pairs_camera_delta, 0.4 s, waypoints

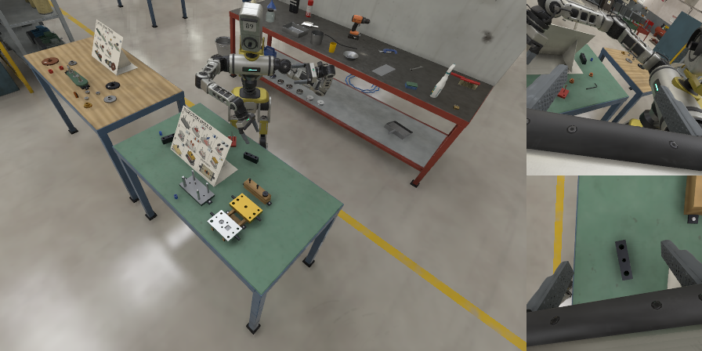R -63 -230 1562, 38 75 54, -46 66 -59, 110. L 185 -595 1585, -100 9 -3, -10 -91 40, 110. Base. Camera 2108, 7 -64 -77

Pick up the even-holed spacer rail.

R: position x=-1 y=+11 z=+13 rotation rx=-0.1 ry=+0.3 rz=-0.2 grip=-10 | L: position x=+0 y=+0 z=+0 | base forward=+0 left=+0 turn_left=+0.0
